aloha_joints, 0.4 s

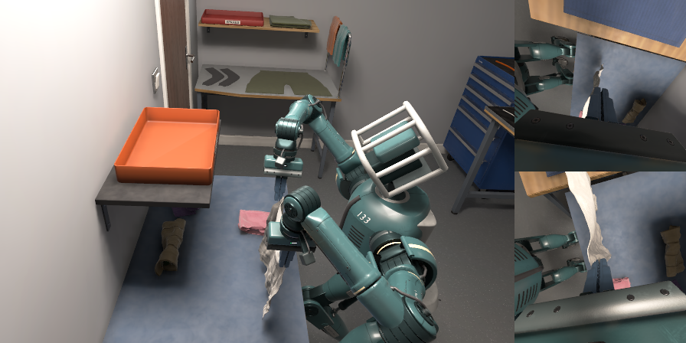R joints 135 24 -95 95 -47 84 -16, 370 -5 333, 6 26 -96, 100 -2 6, 2. L joints 141 57 -103 101 -53 105 -40, 374 258 337, 7 -14 -99, 100 1 7, 2. Torso joints 254. Base. Camera 492 892 1028, -5 -83 -56, -100 2 6
[2.461, 0.994, -1.791, 1.768, -0.933, 1.841, -0.698, 0.01, 2.355, 0.414, -1.665, 1.661, -0.815, 1.462, -0.280, 0.02, 0.254, 0.000, 0.000, 0.000]

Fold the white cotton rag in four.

[2.483, 1.098, -1.761, 1.939, -0.857, 1.874, -0.597, 0.00, 2.366, 0.458, -1.630, 1.830, -0.762, 1.430, -0.171, 0.00, 0.254, 0.000, 0.000, 0.000]
